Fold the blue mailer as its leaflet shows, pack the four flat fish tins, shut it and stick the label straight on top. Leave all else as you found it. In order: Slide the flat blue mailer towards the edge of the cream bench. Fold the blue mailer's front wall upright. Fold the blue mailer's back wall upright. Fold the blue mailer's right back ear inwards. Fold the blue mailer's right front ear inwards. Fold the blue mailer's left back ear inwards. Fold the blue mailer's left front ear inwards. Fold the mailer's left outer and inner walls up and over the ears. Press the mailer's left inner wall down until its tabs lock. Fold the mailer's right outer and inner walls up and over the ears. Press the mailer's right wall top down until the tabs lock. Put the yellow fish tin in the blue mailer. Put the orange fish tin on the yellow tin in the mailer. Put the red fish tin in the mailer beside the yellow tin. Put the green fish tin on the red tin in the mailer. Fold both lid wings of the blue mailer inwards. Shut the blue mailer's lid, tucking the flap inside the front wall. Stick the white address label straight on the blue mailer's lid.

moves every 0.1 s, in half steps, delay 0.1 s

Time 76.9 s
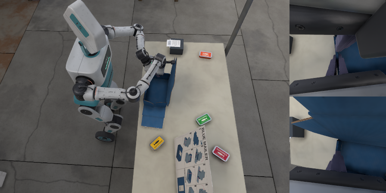C561 R526833479511596524485526405000e477775401 L520843481549587492485500401009e478799560

R496472494 L500500500500500500504
R492446478502500498500e500468468 L502500500
R487458446502502494500
R479488418502502494500
R477500406502502494500
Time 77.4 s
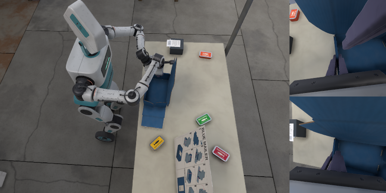C561 R523825468515596525485527405000e475771387 L521842481549587492485500401009e479799560

R477502404502502494500
R475502406504502494500
R475504406502502494500
R475502404502502492500e445506409
R475502404502502494500e439498413
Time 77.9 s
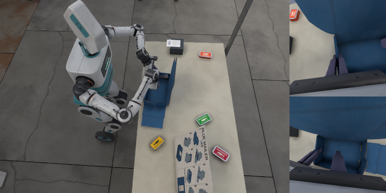C561 R516825441523593528485531406000e463774359 L521842481549587492485500401009e478799560

R475502406502502494500
R477502406502502494500
R477506408506502494500
R477512410510500494500
R479518412516500496500
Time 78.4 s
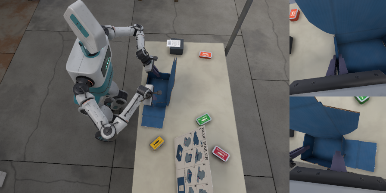C561 R510826415530590532486538408000e440777338 L521842481549587492485500401009e478799560

R477524414522500496500 L500500500498500500500
R479528416526500496500 L500500502
R479528416528500496500 L500500502496500500500
R479530416526500496500 L500500500
R479532418526500496500 L500498500494500502500
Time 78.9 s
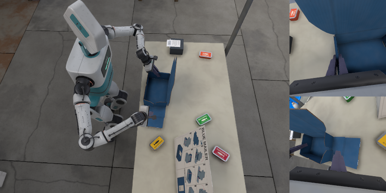C561 R503834391533578553487559420000e411778328 L521843482549586490485498401009e478799561

R483538424528500496500 L500498504490500502500
R487546432528500496500 L502500508484500502500
R493554452524500496500 L502502508478500502500
R496554478522500496500 L500502508478500504500
R506540516516500496500e520518504 L502500508482500504500
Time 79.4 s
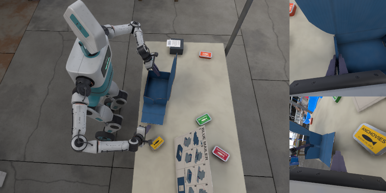C561 R500847376536561571490578438000e405781327 L521843483547585477485482403009e471799571

R517524548508500498500e524518506 L502498504486500502500
R525508562e526518506 L500500502
R523500558502500500500e526514506
R518496534 L500500500
R506498512
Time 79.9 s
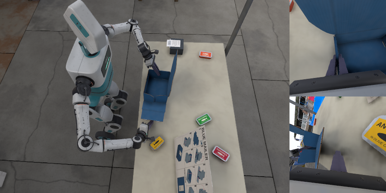C561 R506849388536557574490581442000e411785329 L521842484546584472485476404009e468798574

hold
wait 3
R498500500
L498498500
hold
hold
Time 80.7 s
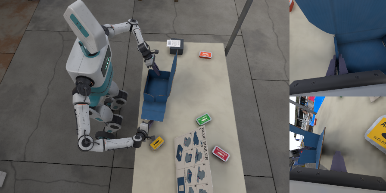C561 R505849389536557574491581442000e411785329 L521842484546584472485476404009e468798574

L500500500
hold
R500492502 L500500496506500500490
R502476508498500500500 L498500490520500496500
R502464512494500500500 L498500486530500494500
R502460518 L498500486528500496500
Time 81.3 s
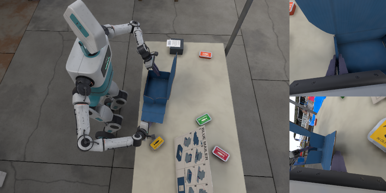C561 R506845390536559572490579440000e411783328 L520842482548586484484490402009e474799566

R504454526496500502510 L498500492520500498500
R506446536494500502500 L500500498512500498500
R507450548492498500536 L500500502
R509460556492498500500
R509472560492500502540
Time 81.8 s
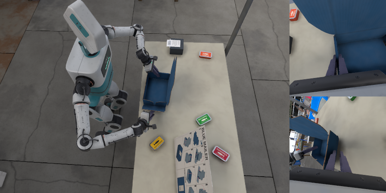C561 R507832401535564568490575435036e414780328 L520842481549587491484499401009e478799560

R509482564492500502522
R509492566492500502500
R509500562492500502500e546496513
R507508554490500502500
R507518546486500502500
